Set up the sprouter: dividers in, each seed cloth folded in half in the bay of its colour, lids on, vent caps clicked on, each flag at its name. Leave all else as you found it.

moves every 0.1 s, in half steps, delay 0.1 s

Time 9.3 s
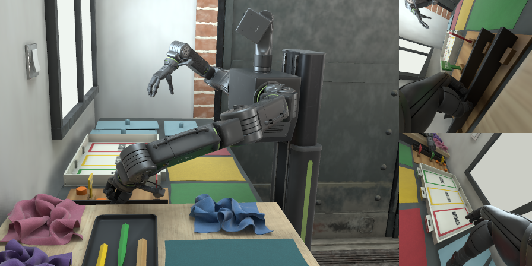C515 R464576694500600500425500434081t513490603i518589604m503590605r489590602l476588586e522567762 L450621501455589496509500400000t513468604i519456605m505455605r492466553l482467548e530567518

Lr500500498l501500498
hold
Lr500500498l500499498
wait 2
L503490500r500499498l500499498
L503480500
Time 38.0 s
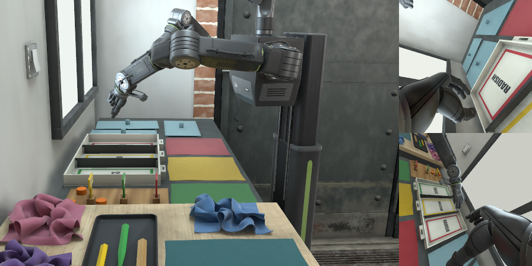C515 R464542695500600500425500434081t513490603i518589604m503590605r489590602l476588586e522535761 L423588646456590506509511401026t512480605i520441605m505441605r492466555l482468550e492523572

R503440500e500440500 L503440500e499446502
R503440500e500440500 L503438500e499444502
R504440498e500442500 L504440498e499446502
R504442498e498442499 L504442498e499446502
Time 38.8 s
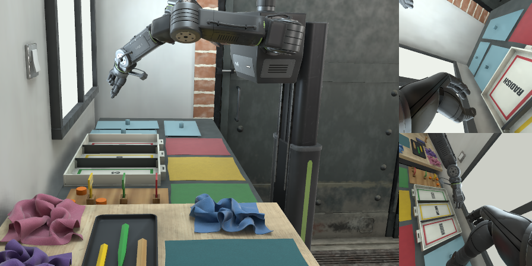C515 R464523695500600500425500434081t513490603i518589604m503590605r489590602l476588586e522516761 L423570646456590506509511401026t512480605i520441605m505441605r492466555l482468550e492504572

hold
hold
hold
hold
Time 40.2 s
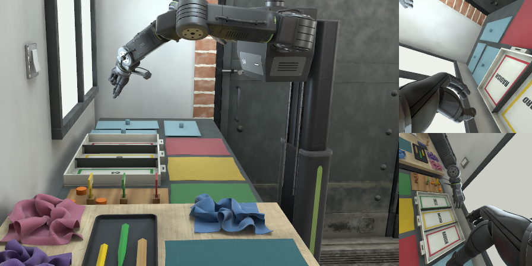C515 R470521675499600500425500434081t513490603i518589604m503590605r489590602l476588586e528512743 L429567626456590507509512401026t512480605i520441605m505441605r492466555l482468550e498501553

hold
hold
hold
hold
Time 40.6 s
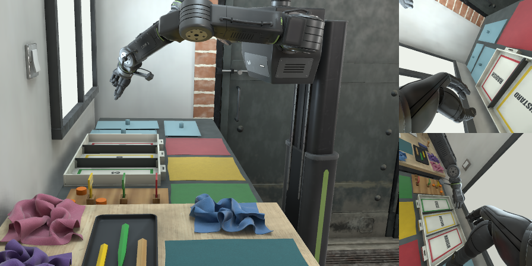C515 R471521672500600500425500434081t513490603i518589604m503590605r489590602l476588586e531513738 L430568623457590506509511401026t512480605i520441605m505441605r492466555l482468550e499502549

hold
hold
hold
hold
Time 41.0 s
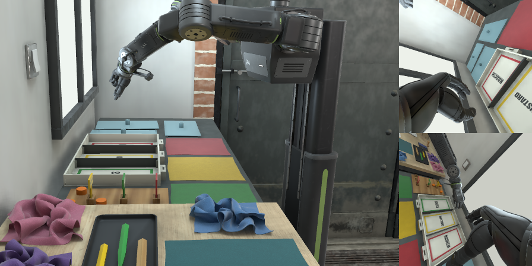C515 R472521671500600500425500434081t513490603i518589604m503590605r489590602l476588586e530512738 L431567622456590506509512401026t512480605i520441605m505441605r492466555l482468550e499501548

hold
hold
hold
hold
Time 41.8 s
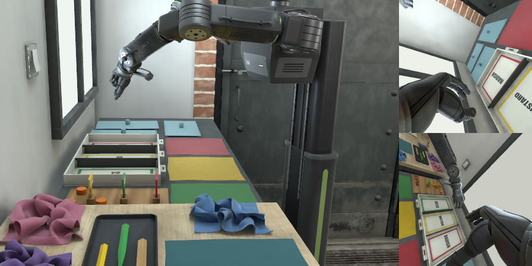C515 R472521671500600500425500434081t513490603i518589604m503590605r489590602l476588586e530512738 L430568622456590506509511401026t512480605i520441605m505441605r492466555l482468550e499502548

Rm502500500r502447464l506449488
Rr502465455l505455464
Rr501488466l505478461
hold
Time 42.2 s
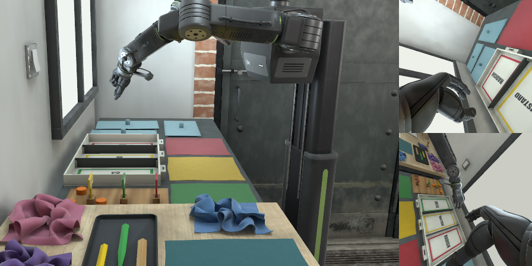C515 R472521671500600500425500434081t513490603i520589604m505590605r491534570l482536575e530512738 L430568622457590506509511401026t512480605i520441605m505441605r492466555l482468550e499502548

Rr500500496
Rt500502501i500495501m500497500l500500497 L504498498t500503500i500497500m500497500
R503502492500498500500t500508501i500489501m500492500 L510500493t500509500i500491500m500491500
R504508488t500511501i500486501m500488500l500500499 L516500484500500497500t500509500m500491500
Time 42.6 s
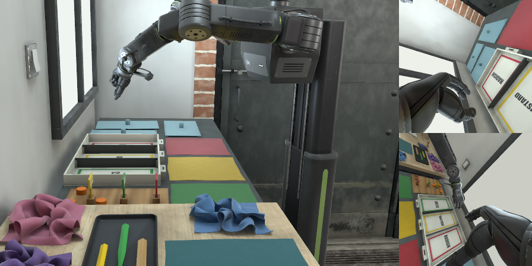C515 R472521671500600500425500434081t513490603i520588605m505589605r491534556l482533551e530512738 L430568623457590506509511401027t512480605i520441605m505441605r492466555l482468550e499502548

R503514478502494501500t500512501i500488500m500488500 L530502472501500496500
R503522468502492501500t500512500i500490500m500488500 L539504462500500493500
R504528456502488501500t500510500i500496500m500493500 L553508447500500490500
R504536446502486501500t500504500i500497500m500495500 L563512435498500489500
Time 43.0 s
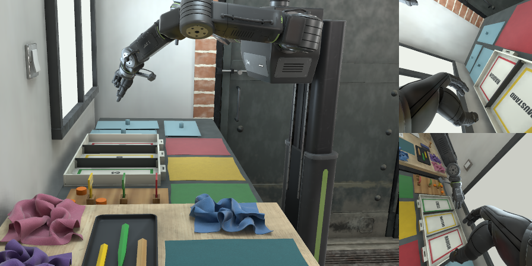C515 R471523669500600500427500432057t513503605i520571605m505575605r492534556l482533550e529512738 L434568619458591506510511401044t512489605i520432605m505432605r492466555l482468550e500499544

R504542439502482504500i500499500m500499500 L573512424499500487500
R504546432502480504500t500510499i500494499m500495499r500500499l500500499 L582514416500502486500
R504548429502480504500t500501500i500499500m500498500l501500500 L587514412500502483500
R505550427502480504500t500506500i500497500m500495500 L588516410500502483500
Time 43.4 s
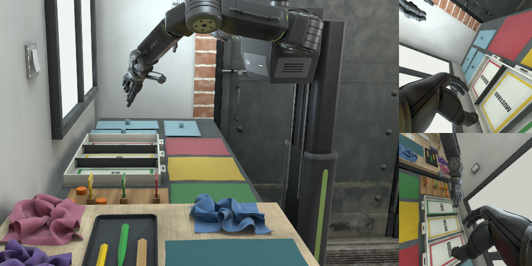C515 R471530659498600502433500426047t513510605i520568605m505570605r492534556l482533550e524509737 L445570607464593506510510401045t512489605i520432605m505432605r492466555l482468550e505496532

R504552429502480504500t500497500i500502500m500500501l500500501 L588516410498502482500
R504552429500478503500m500501500 L588516410497500483500
R504552429500478503500 L590514411497502483500e562500419
R505550427500480503500e433474463 L590514411499502484500e564508423
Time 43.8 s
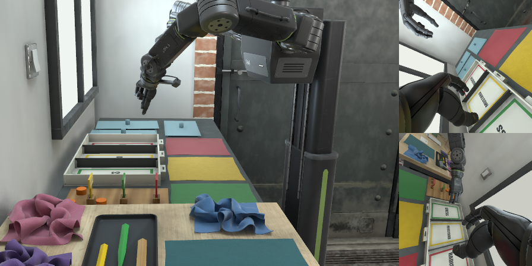C515 R471539647496600503443500418043t513512605i520567605m505567605r492534555l482533550e516505733 L460573592473596506510509401045t512489605i520432605m505432605r492466555l482468550e513495517

R504552425502480504500 L590516411500502483500e573510422
R505554420502480504500 L590520411500502483500e574520427
R510558414500478503500 L593524414497502483500e585532425
R513562406500478503500 L594526419499502484500e590546429
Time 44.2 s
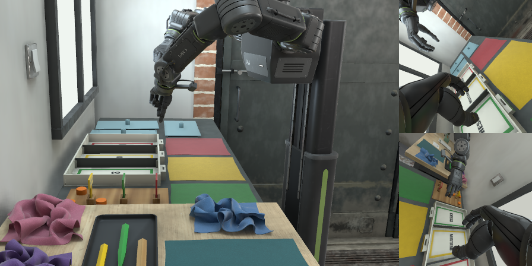C515 R472548635495600504453501412046t513510604i520568605m505568605r492534555l482533550e504501726 L475576577481598505511508401045t512489605i520432605m505432605r492466555l482468550e525496504

R516562401498478503500 L592530428498500486500e592556435
R518564398499478502500 L588532437499500487500e590556446
R522564396497478500500 L584536447498502489500e582552457
R523564394497480500500 L580536456499502492500e575542467
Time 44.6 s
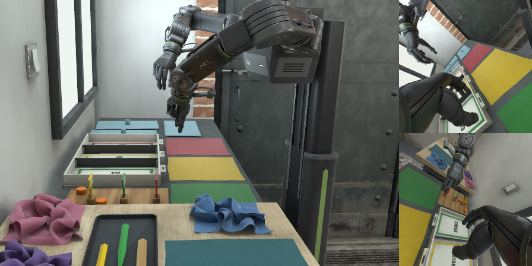C515 R473559619493600503464501407046t513510604i520568605m505568605r492534555l482533550e489499713 L490581565489599505511506401045t512489605i520432605m505432605r492466555l482468550e540504493

R526562394496480499500 L573536466497502493500
R526560394497482498500 L570538474
R528558395497482498500 L568536477498500496500e559530486
R528560395497484498500 L568538480499500494500
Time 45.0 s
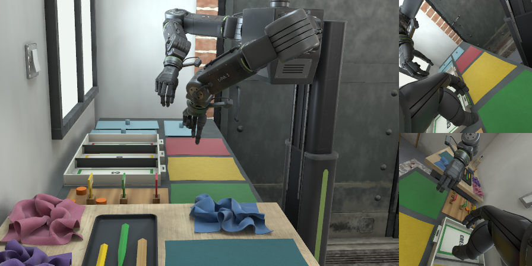C515 R477570601494600502476500403046t513510604i520568605m505568605r492534555l482533550e477505695 L502587558493600504510505401045t512489605i520432605m505432605r492466555l482468550e552509488

R529560393497482498500e469544388 L568538480
R529560393497482498500e478546386 L568538480e559526493
R528560395497482498500e488546386 L568538480498502496500
R528560395496484499500e495544389 L567538479
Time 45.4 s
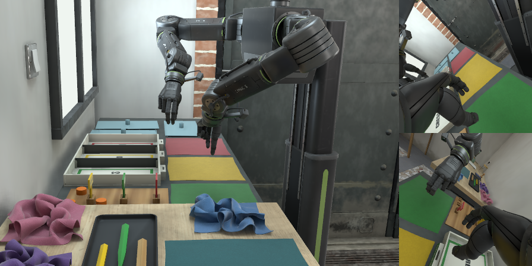C515 R482580583496600501486500401046t513510604i520568605m505568605r492534555l482533550e471512675 L514594555495600504510505401045t512489605i520432605m505432605r492466555l482468550e563514486

R528558395496484499500e504544387 L567536479498502496500
R525558395497484498500 L565536480e554514499
R525558395497484498500 L567538481499500494500
R527560396497484498500 L567538481
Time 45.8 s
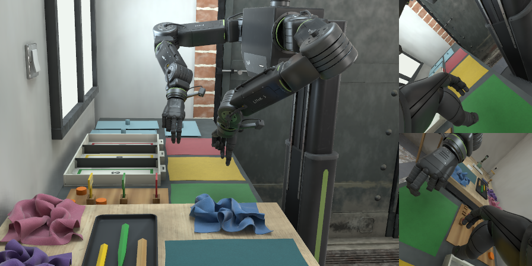C515 R486590565498600499496499400046t513510604i520568605m505568605r492534555l482533550e471519656 L525600551496600503509504400045t512489605i520432605m505432605r492466555l482468550e572517485

R526562401497484498500 L563540481
R522566410497486498500e541552407 L556544483500500497500
R517572431497488500500e545572434 L545550488
R511576454497492500500e545590461 L532556493
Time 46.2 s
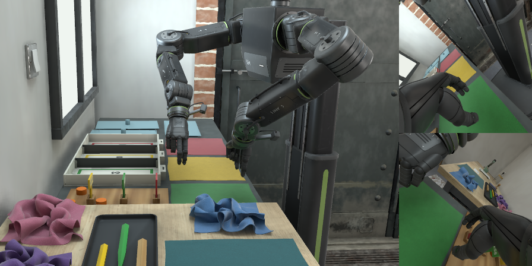C515 R491601548500600499506499400046t513510604i520568605m505568605r492534555l482533550e476526638 L535607547498600503510503401045t512489605i520432605m505432605r492466555l482468550e579518485

R505578476e544596482 L517556497
R501576491e544592497 L507556500498502499500
R501570498e543582501 L503550502e472530505
R499564502e540570502 L502546504e475530504
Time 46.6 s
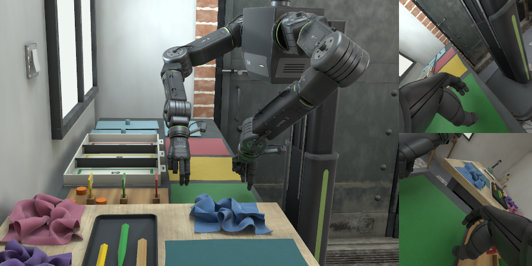C515 R492614541501600498510498400046t513510604i520568605m505568605r492534555l482533550e483540633 L539617546499600503509503400045t512489605i520432605m505432605r492466555l482468550e576521486

R500550503e534552500 L500536503
R499536504e526536498 L500526503
R500520503 L502514501
hold
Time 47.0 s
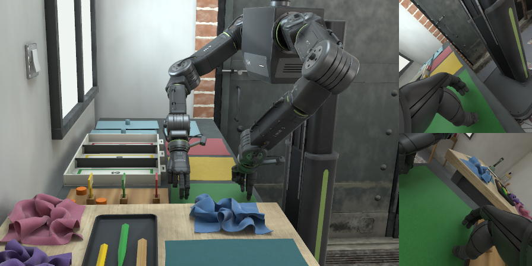C515 R492623541501600498509498400046t513510604i520568605m505568605r492534555l482533550e489550633 L539624546500600503509503400045t512489605i520432605m505432605r492466555l482468550e573525486

R500502503
hold
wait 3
R501498506 L498498506
hold
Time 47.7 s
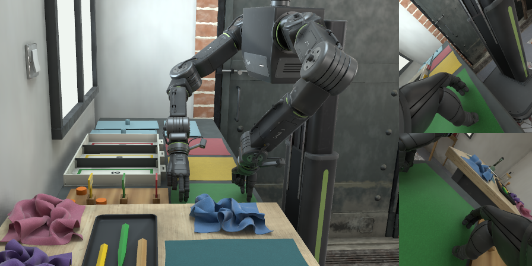C515 R492625541500600498509498400046t513510604i520568605m505568605r492534555l482533550e490551633 L539625546500600503509503400045t512489605i520432605m505432605r492466555l482468550e572526487

hold
R500498503
L502500504
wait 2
R502500504 L500502503
R502504504e509512501 L500504503497500500500
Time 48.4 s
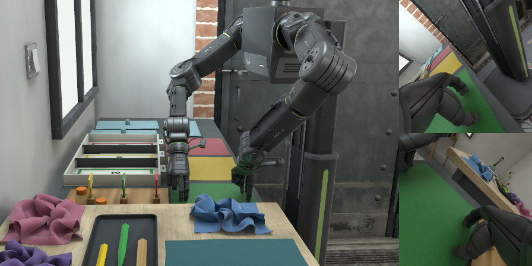C515 R492625542500600498509498400046t513510604i520568605m505568605r492534555l482533550e490551634 L539625546500600503509503400045t512489605i520432605m505432605r492466555l482468550e572526487

R502508504e512518504 L500508503
R502508504e513520502 L502508504496500499500
R502506504
hold
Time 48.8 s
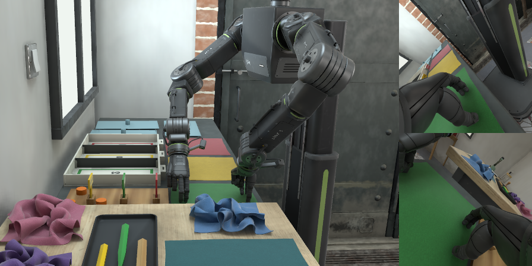C515 R492626542500600498509498400046t513510604i520568605m505568605r492534555l482533550e491553634 L539626546500600502509502400045t512489604i520432605m505432605r492466555l482468550e571526487

L500502503t501500500
hold
hold
Rt500505500i500495500m500495500 Lt501495500i500505500m500505500
hold
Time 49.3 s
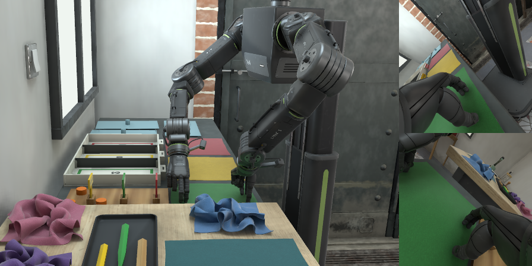C515 R492626542500600498509498400045t513511604i520568605m505568605r492534555l482533550e492554634 L539626546500600501509501400045t512489604i520432605m505432605r492466555l482468550e570526487

Rt500505500i500495500m500495500 Lt500495500
Rt500505500i500496500m500495500 Li500504500m500505500
Ri500496500m500495500 Li500504500m500505500
Rt500501500i500496500m500495500 Lt500498500i500504500
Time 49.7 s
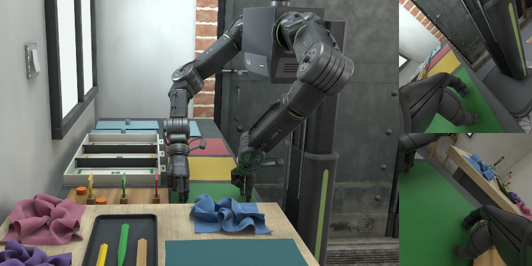C515 R492626542500600498509498400038t513512604i520562605m505562605r492534555l482533550e492554634 L539626546500600501509501400040t512489605i520437605m505436605r492466555l482468550e570526487

Ri500496500m500495500 Lt500499500i500504500m500505500
Ri500496500m500495500 Li500504500m500505500
Rt500501500i500496500m500495500 Li500504500m500505500
Ri500496500m500495500 Li500504500m500506500
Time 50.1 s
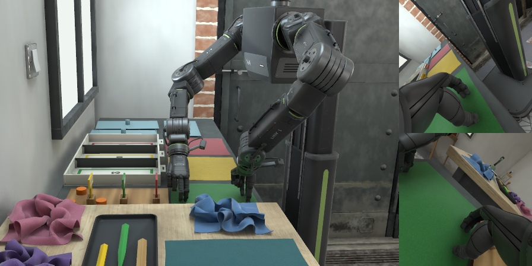C515 R492626542500600498509498400033t513511604i520557605m505556605r492534555l482533550e492554634 L539626547500600501509501400037t512490605i520441605m505439605r492466555l482468550e570526487

Ri500496500m500495500 Li500504500m500501500
Ri500496500m500495500 Li500504500
Ri500496500m500495500 Li500504500
Ri500496500m500495500 Li500505500
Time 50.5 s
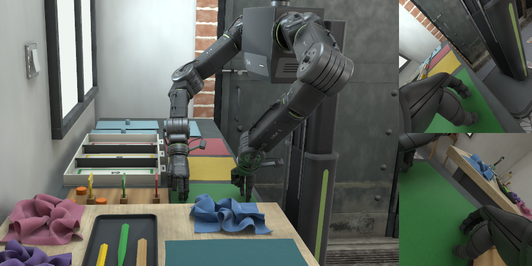C515 R492626542500600498509498400027t513511604i520552605m505550605r492534555l482533550e492554634 L539626547500600501509501400034t512489605i520446605m506440606r492466555l482468550e570527487

Ri500495500m500495500 Li500505500
Ri500495500m500495500 Li500504500
Ri500495500m500494500 Lt501481497i499509497m499508497r500500499l500500499
Ri500495500m500494500 Lt503465490i497517493m499516494r500500497l501500498
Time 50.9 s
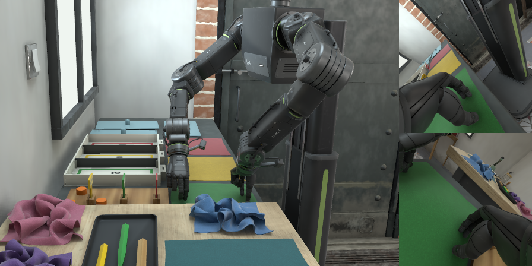C515 R492626542500600498509498400022t513511605i520547605m505545606r492534555l482533550e492554634 L539626547500600501509501400032t512488605i520448606m506440606r492466555l482468550e570526487

Ri500495499m500499499 Lt505457481i496523489m499521490
Ri500494499 Lt504469483i497517491m499517492l501500498
Rt500511499i499496499m499495498 Lt504479488i497516493m500511496r500500498l501500498
Rt502528494i497491496m498487494r500500498l501500498 Lt500514506i502495503m500492507r500500503l500500502
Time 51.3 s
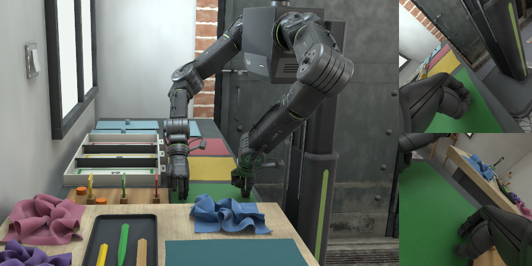C515 R492626542500600498509498400017t513512604i520541605m506542605r492534555l482533550e492554634 L539627546500600501509501400000t513461598i518458602m505457599r492466553l483467548e570527487

Rt504541484i495485491m497480488 Lt500509506i502498503m500495507
Rt505540479i494483489m497482487r500500497l501500498 Lt500506505i501500502m502496505
Rt499493503i502504502m501506505r500500499 Lt500498502i501501501m501502501
Rt500494505i501501501r500500502l500500502 L503500502t500496500i500503499m501504500
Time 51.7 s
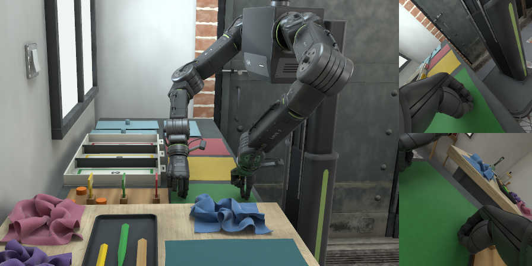C515 R492626542500600498509498400000t513535600i519537603m503526597r492534553l482533548e492554634 L539626546500600501509501400000t513469604i519459605m505454605r492466555l483468549e570526487

Rt500496504r500500503l500500502 Lt500495500m500505500
Rt499502502 L500500503t500494500m500505500
Rt499503501 Lm500505500
Rt499504500 Lt501492499
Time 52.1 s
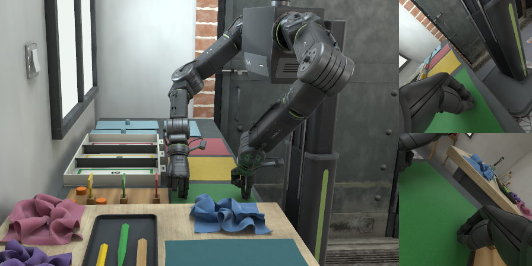C515 R492626542500600498509498400000t514532604i520540605m504533603r492534555l482533550e492554635 L539626546500600501509501400000t512467605i520460605m505458606r492466555l482468550e570526487

Rt500512496i498493497m500500499r500500499l500500499 L500502503t502479491i497507497m499508495r500500499l500500499
Rt502527486i494486493m499492494r500500498l500500498 Lt505463480i494515492m497516489r500500497l500500498
Rt505538474i491480488m497486488r500500497 Lt507454470i492521489m496520485
Rt505536474l501500498 Ll501500498
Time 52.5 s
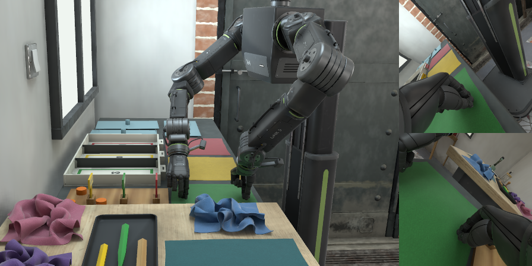C515 R492626542500600498509498400000t514536604i521539605m504533602r492534554l482533549e492554634 L539626546500600501509501400000t513463605i520460605m506462605r492466554l482467549e570526487

Rt506528479m498490492r500500498l501500498 Li492519489r500500498l501500498
Rt506525481m498492494r500500498 Lr499500498
Rr500500498l500500498 Lr499500498l500500498
Rr500500498l500500498 Lr500500498l500500498
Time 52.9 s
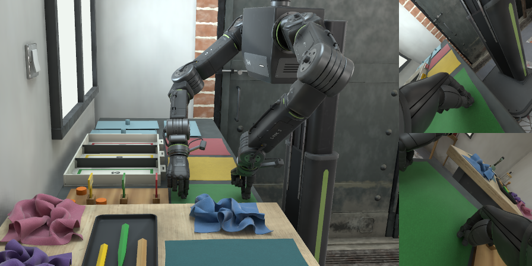C515 R492626542500600498509498400000t513546599i519535603m504528599r492534551l483533547e492554635 L539626546500600501509501400000t513461605i520462604m505462604r492466551l483467546e570526487

Rt502507497i498495498m501503502r500500498 Lr500500498
Ri498497499m501505502r500501499l500501499 Lr500499498l500499498
Rt502506497i498497498r500501498l500501498 Lr500499498l500499499
Rt506526480i491483490m498489492 Ll500499499
Ri491481488r500501498 Lr500499499l500499499
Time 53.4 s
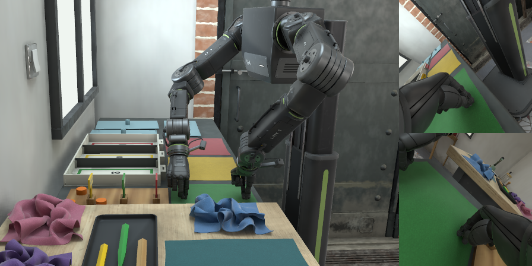C515 R492626542500600498509498400000t513544601i520538604m504531600r492534549l482534544e492554635 L539626546500600501509501400000t513461605i520462604m505462604r492465549l482467544e570526487

Rm498490494l500501499
Rt506524482i493485490 Lr500499499
Ri493486491r499501499 Ll500499500
Rt502505499i498496497m501506502r499501500
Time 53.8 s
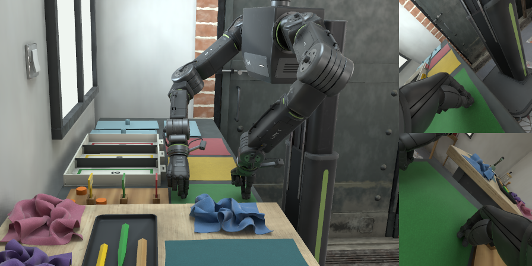C515 R492626542500600498509498400000t513549598i519535603m503526598r492535547l482535543e492554635 L539626546500600501509501400000t513461605i520462604m505462604r492464547l482466543e570526487

Rt501501501i500499498m500508502r500501499l500501499
Rt499495505i500502499m500511504r500501498l500501498
Rt500503500i499497497m499505502
Rt500495503i500501499m499506503r500501498l500501499
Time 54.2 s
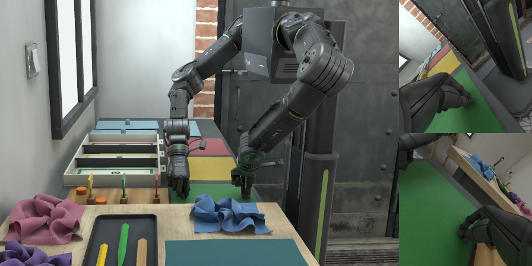C515 R492626542500600498509498400000t512548601i520537602m504534600r492536546l481536541e492554635 L539626546500600501509501400000t513461605i520462604m505462604r492464547l482465543e570526487

Rt499489504i500503500m500506503r500501500l500500501
Ri501503501r500500502l501499502
Rr500499504l501498503
Rr500498504l501498503
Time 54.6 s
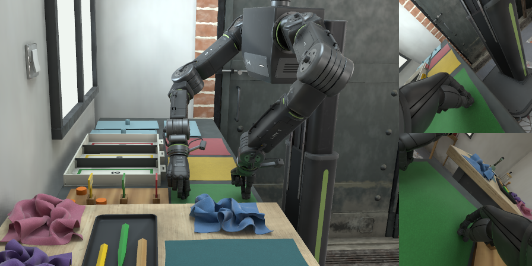C515 R492626542500600498509498400000t513547602i521539602m504536601r492537546l482536542e492554635 L539626546500600501509501400000t513461605i520462604m505462604r492464547l482465543e570526487

Rm500504502
Rr500499502l500499502
hold
hold
Rt497490503i501501501
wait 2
Rt497491503
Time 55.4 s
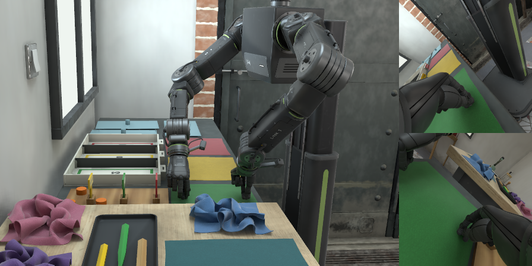C515 R492626542500600498509498400000t513546602i522540603m504536601r492534550l482533546e492554635 L539626546500600501509501400000t513461605i520462604m505462604r492464547l482465543e570526487

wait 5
Ri501501500
hold
hold
Rt496491502i501501501
hold
Rm499504503
Rt497491503i500499500m500501503
Rt499504497i497492497m499495500r500500501
Rt502518487i494486493m498489494r500501500
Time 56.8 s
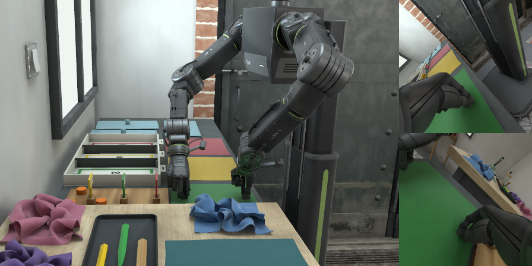C515 R492626542500600498509498400000t513545601i522539603m504535601r492534550l482533546e492554635 L539626546500600501509501400000t513461605i520462604m505462604r492464547l482465543e570526487

Rt504526478i492483491m497486490r500501498l500501499
R500496503t504526479m497489491l501501498 L500498503
R502492501t504520485i496488492m499496495 L502494504
R502486501t502513492i499493494m499501498r500501498l500501498e502504504 L502490504502500501500
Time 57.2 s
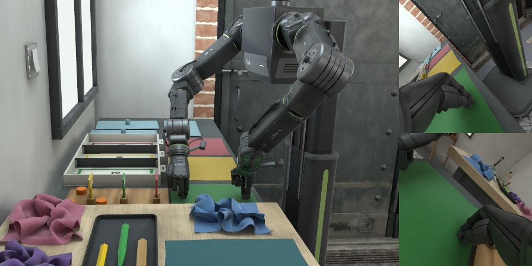C515 R492626542500600498509498400000t513548599i519536603m504529599r492535549l482534545e492554635 L539626546500600501509501400000t513461605i520462604m505462604r492464547l482465543e570526487

R503484502t501507497i500497496m500504500e504508505 L502486504
R503486502t500499502i503500498m499507503r499501498l500500498e505510506 L503488502
Rt498492505i505505502m500512506r499501498l500501498
R502494501500500500500t496488506i503505502m499511504l500500499 L502496501t500501500i500496501m500496501r500500501l500501501
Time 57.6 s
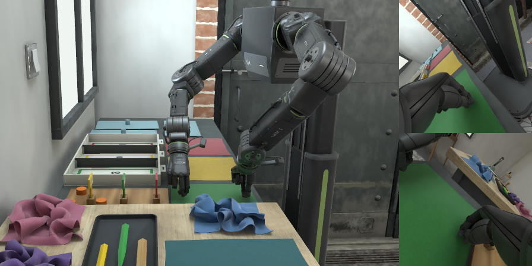C515 R492624542500600498509498400000t514548599i520536601m504532598r492536547l482535543e492555636 L539624547500600502509502400000t513461605i520462604m505462604r492464547l482465543e571526486

Rt498488505m499508503r500499501l500500502 Lt499502499i501496501r500501504l501501503
Rr500498503l501499503 L500498503i501497501m500496501r500502505l501502505
Rr500498503l501499503 Lt499495497i500502499m499501499
Rr500499503 Lr499500500l500500501
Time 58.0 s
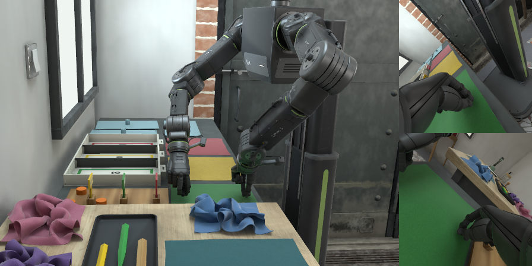C515 R492624542500600498509498400000t513545602i522540602m503539600r491536548l482535543e492555636 L539624546500600502509502400000t513464604i521458605m505459605r492465551l482466546e572525486

Rl500499501 Lt499496498i499502499m499500500
Lt499500500i500497501m499499501r500499499
Rl500500501 Lt499514503i501482504m500489504r500504506l501501501
Lt498532503i501470503m499471505r499498530l502504516
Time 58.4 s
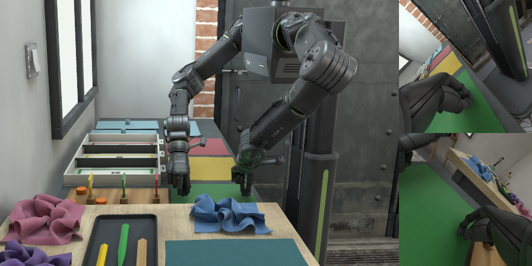C515 R492624542500600498509498400000t513545602i522540602m503539600r491535550l482534545e492555636 L539624546500600502509502400000t513463604i521456606m503459605r492466551l482466547e572525486

Lt499541500i500462499m499461502r497470549l500490537
Lt501531498i497471496m499464498r498445542l495460541
Rm500503502 Lt501522496i496483496m500480497r499452521l492445523
Lt501510497i496492497m501491497r499474503l495456502
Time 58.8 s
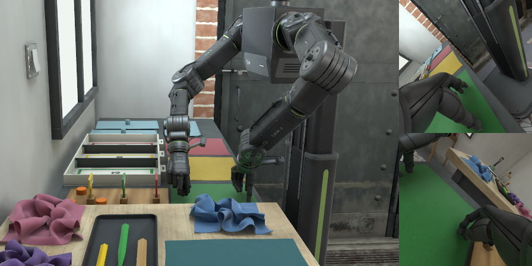C515 R492624542500600498509498400000t513545602i522540602m503539600r491535551l482534546e492555636 L539624546500600502509502400073t512503605i521417606m502417608r490430603l480445591e572525486

Lm501496498r500489498l499483496
Rt497492503i503503502m500503501 Lr500492499l500493496
Ri503505502m500504502 Lt501501500m500498499
Rt496476504i503518504m500513504r500497507l501500501 Lt500501500
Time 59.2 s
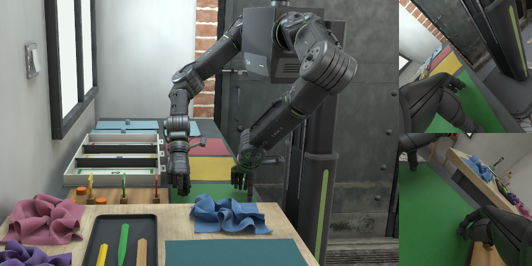C515 R492624542500600498509498400000t513544603i523541603m504539600r491535551l482534546e492555636 L539624546500600502509502400081t512510603i517415606m503411606r489411602l477416588e572525486

Rt496464503i502533502m500532506r500500528l502496517
Rt497451498i498540499m498541503r497530549l500509538
Rt500464496i497528498m499535499r498550543l494539542
Rt501477495i495517497m499520498r497553522l493554523
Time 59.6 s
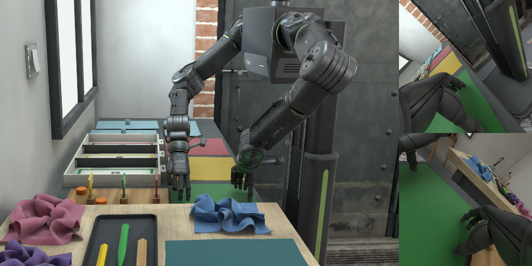C515 R492624542500600498509498400060t510504606i525578606m503574606r490545592l483533575e492555636 L539624546500600502509502400081t513511603i517415605m503411605r489410602l477415587e572525486

Rt501492498m500512499r501532503l494543503
Ri496503500l499520495
Rt501500500r501505499
Rt501500500i498500500l501504498
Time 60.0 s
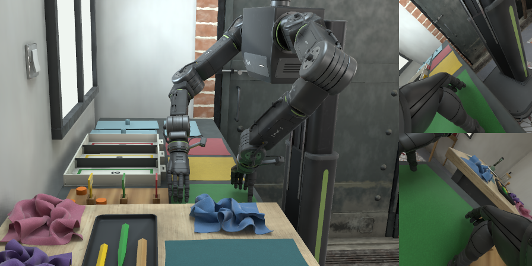C515 R492624542500600498509498400081t511490603i520590604m502590604r490588603l476585587e492555636 L539624546500600502509502400081t513511603i517415605m503411605r489410602l477415587e572525486

hold
Rt501500501m501500501
Rm501499501
Rt501500500
